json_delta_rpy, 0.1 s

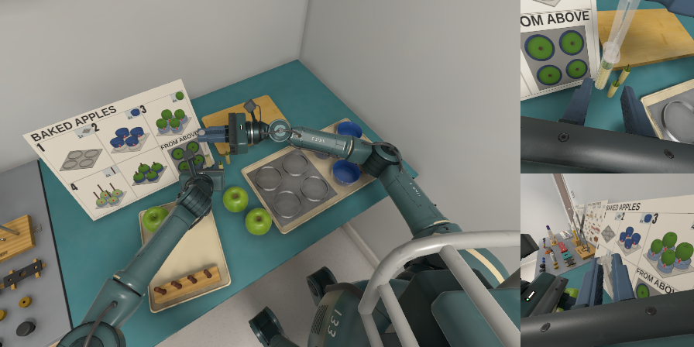R 643 64 230, 46 89 0, 89 -46 -1, 12. L 611 78 128, 69 -43 -58, -52 -85 0, 36. Base. Camera 195 177 774, 42 -29 -86, -54 -84 2

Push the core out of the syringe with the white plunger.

{"right": {"grip": 0.00}, "left": {"position": {"x": 8.0, "y": -4.1, "z": -2.1}, "grip": 0.31}}
